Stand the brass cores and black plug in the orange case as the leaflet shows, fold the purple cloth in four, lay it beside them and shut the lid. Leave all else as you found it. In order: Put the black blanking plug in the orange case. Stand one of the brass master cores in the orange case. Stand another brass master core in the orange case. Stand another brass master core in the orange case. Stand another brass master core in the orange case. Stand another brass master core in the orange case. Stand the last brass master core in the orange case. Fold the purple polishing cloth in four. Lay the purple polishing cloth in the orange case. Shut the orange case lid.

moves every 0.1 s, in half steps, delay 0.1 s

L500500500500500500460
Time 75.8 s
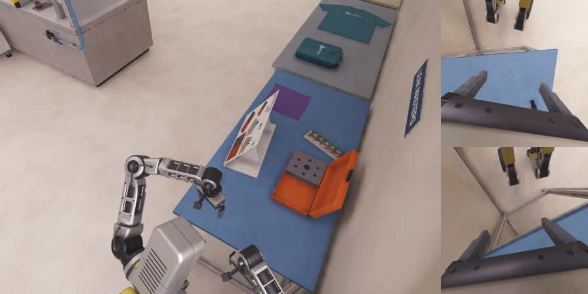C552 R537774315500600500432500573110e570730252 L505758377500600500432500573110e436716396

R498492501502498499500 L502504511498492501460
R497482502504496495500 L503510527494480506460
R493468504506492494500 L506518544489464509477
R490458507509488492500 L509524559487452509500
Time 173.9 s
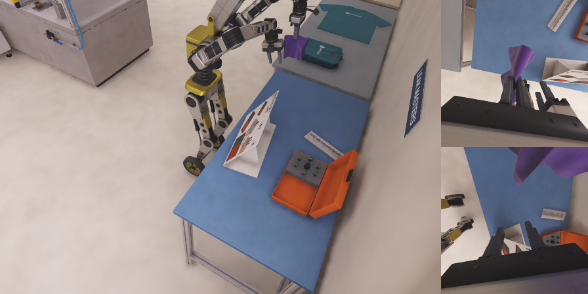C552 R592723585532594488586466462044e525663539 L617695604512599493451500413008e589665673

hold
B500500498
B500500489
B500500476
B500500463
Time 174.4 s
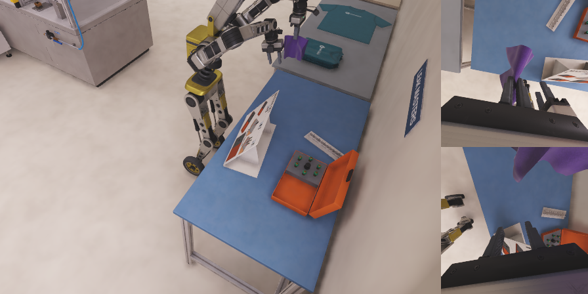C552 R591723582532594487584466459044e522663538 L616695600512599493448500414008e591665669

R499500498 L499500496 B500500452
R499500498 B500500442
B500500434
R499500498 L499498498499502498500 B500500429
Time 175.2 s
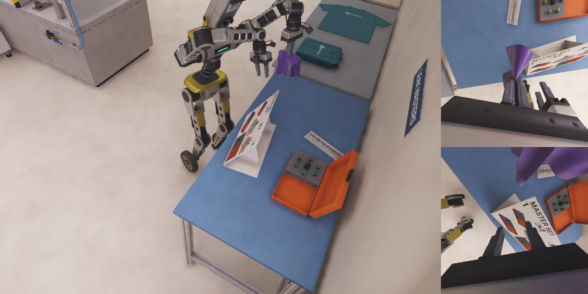C552 R565723547524594475560466428044e487663536 L596695554508599488417500444004e601665630

B500500447
L501500502 B500500458
L502500503 B500500470
B500500483
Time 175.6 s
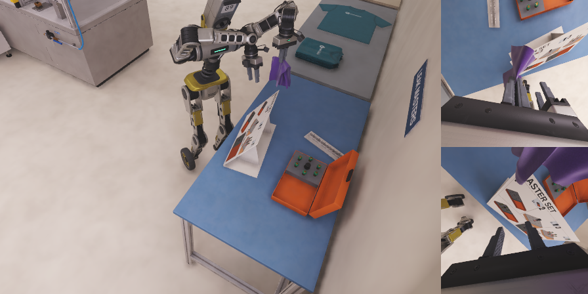C552 R556723541521594473552466422044e475663538 L587695544507599487412500453004e601665616

R501500502 B502500492
R504500502 L501500502 B507500489
R503500501 B515500475
R499500496 B524499460
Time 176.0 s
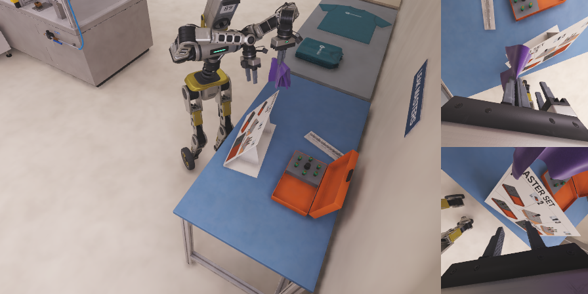C552 R554723536520594471548465420044e473663537 L585695538506599486410500457004e602665609

B531499448
L498500494 B536498439
R499502498 L499500498 B539498433
B541497429
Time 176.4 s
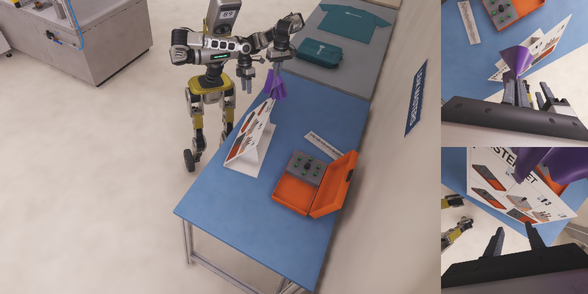C552 R543723513514594469533466412044e463663528 L574695509504599486403500474004e604665576

B542497428
B540497431
B537498436
B532498444
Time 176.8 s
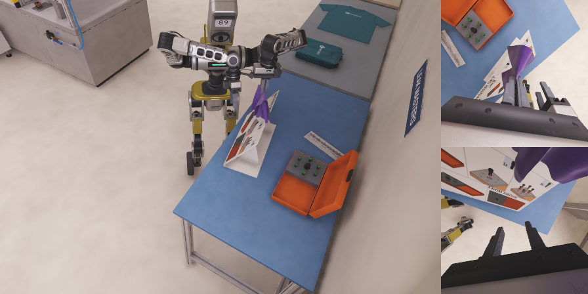C552 R523723487507594466511466407044e450664521 L552695475501599486400500498004e598665538

B526499455
R501498502 B519499468
B511500481
L502498503
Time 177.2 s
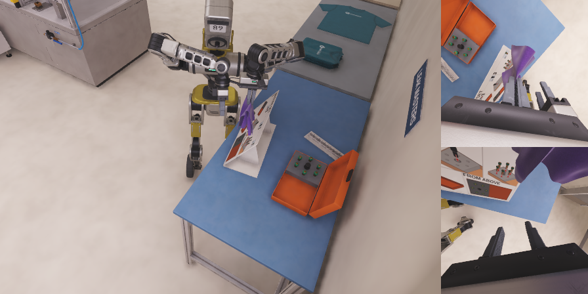C552 R514723478504594466503466406044e444664519 L542695465499599486400500506004e592665520

R503498505 L503498505
hold
R500500500
hold
